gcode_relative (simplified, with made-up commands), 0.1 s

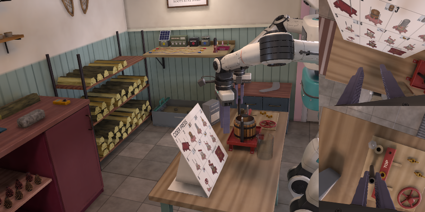R 433 -376 759, 0 0 -100, -100 -6 0, 15. L 430 241 886, 0 0 -100, 34 -94 0, 41. Base. Camera 266 1380 1445, 33 -87 -36, -94 -32 -9

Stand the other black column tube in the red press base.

T1 G91 G1 X0.0 Y0.0 Z2.5 A0.0 B0.0 C0.0 S6.6
